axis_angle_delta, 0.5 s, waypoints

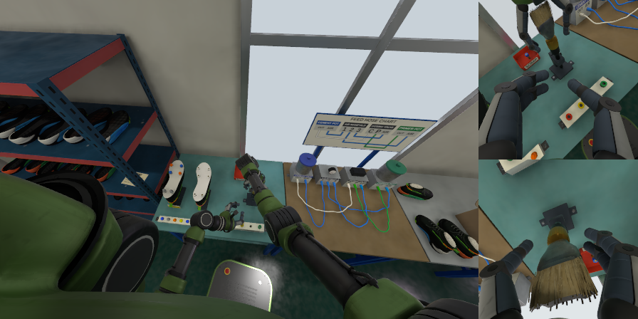R 550 51 175, 0 1 -100, 11 99 1, 79, tips 0 -49 145, 12 47 146, -12 48 146. L 393 104 211, 77 -27 -57, -52 -80 -32, 29, tips 0 24 146, 12 -22 146, -12 -22 146. Base. Camera 105 22 1023, 59 17 -79, 27 -96 0

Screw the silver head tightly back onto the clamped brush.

right position: -0.1 -0.2 1.0; rotation: -0.01 -0.01 1.00 44.6; gripper: 8.0; thumb: 0.0 0.0 -0.1; index: 0.0 0.1 0.0; middle: 0.0 0.0 0.0
left position: 0.0 0.0 0.0; gripper: 2.9; thumb: 0.0 0.0 0.0; index: 0.0 -0.1 0.0; middle: 0.0 0.0 0.0
base: 0.0 0.0 0.0
